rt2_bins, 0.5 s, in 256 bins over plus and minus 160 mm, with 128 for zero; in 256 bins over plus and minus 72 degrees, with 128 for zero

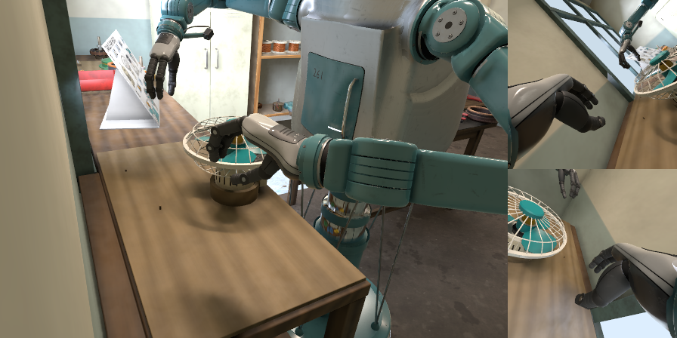R 480 -197 208, 10 12 -99, 62 77 16, 61, tips 15 8 124, 22 85 125, 4 85 126. L 490 213 207, 35 -60 -72, -36 62 -70, 28, tips 15 -25 125, 21 -68 125, 4 -69 125. Base. Camera 684 630 440, -44 -77 -46, -89 46 6

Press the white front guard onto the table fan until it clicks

0 135 114 127 129 128 127 91 128 128 128 128 128 128 128 128 128 128 128 128 128 128 128 180 128 128 128 128 128 128 128 128 128 128 128 128
